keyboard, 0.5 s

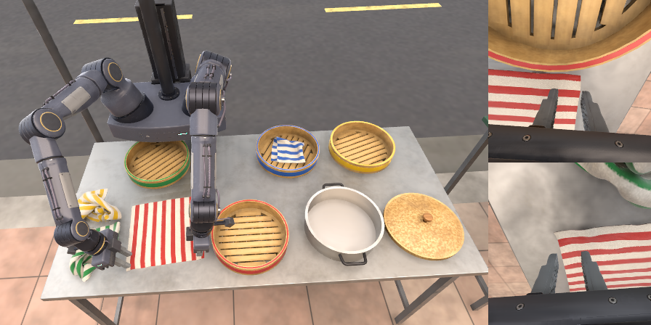R -409 1007 457, 40 91 5, -13 0 99, 30. L -174 1005 494, -17 98 -3, 13 0 -99, 30. Base. Camera 1796, -2 76 65, 100 2 0

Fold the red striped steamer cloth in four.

R> r18 w3 k2 j15 L> a4 r19 i1 l6
